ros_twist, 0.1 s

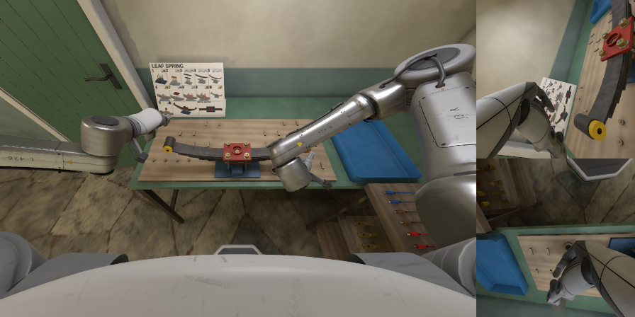R 486 -277 187, 77 -63 -8, 1 13 -99, 0, tips 18 40 122, 19 62 123, 7 47 80, -11 44 72. L 554 294 264, 45 28 -85, -79 58 -22, 27, tips 15 -21 122, 17 -81 123, 7 -47 80, -11 -43 71. Base. Head 0 55. Camera 127 1 693, 57 0 -82, 0 -100 0

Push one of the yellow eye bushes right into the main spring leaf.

right_twist: {linear: {x: 0.044, y: 0.000, z: 0.000}, angular: {x: 0.00, y: 0.00, z: 0.00}}
right_gripper: {position: 0.000}
right_thumb: {thumb_x: 0.000, thumb_y: 0.000, thumb_z: 0.000}
right_index: {index_x: 0.000, index_y: 0.000, index_z: 0.000}
right_middle: {middle_x: 0.000, middle_y: 0.000, middle_z: 0.000}
right_ring: {ring_x: 0.000, ring_y: 0.000, ring_z: 0.000}
left_twist: {linear: {x: 0.022, y: 0.003, z: 0.018}, angular: {x: -0.41, y: 0.56, z: 0.29}}
left_gripper: {position: 0.027}
left_thumb: {thumb_x: 0.000, thumb_y: 0.000, thumb_z: 0.000}
left_index: {index_x: 0.000, index_y: 0.000, index_z: 0.000}
left_middle: {middle_x: 0.000, middle_y: 0.000, middle_z: 0.000}
left_ring: {ring_x: 0.000, ring_y: 0.000, ring_z: 0.000}
cmd_vel: {linear: {x: 0.000, y: 0.000}, angular: {z: 0.00}}
head: {pan: 0.00, tilt: 0.00}
